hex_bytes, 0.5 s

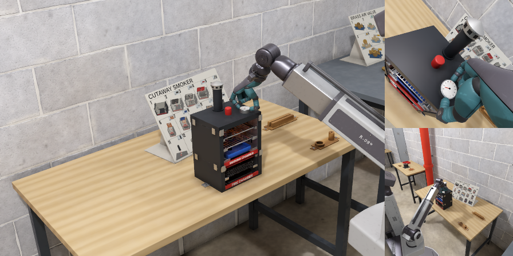R 154 699 1659, 10 99 -10, -75 15 65, 18, tips 16 20 106, 17 75 105, 7 32 71, -8 28 65, -17 30 57. Base. Camera 959, -2 41 91, 100 6 0

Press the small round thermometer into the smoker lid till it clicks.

7FE7EE7F68008008008CD7FB75F8B37F886E8E17F382989B7F181C87D7FA80E88E800800800
